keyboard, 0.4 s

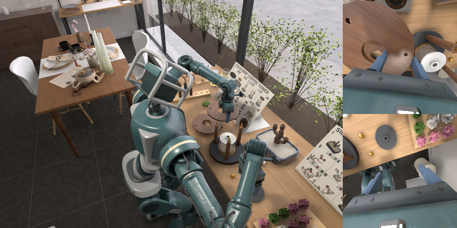R 257 838 515, 0 100 0, 27 0 -96, 97. L 256 893 979, 0 100 0, 8 0 -100, 65. Base. Camera 1053, -4 66 75, 100 7 0

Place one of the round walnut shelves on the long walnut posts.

L> d18 r48 s26 e16 x10
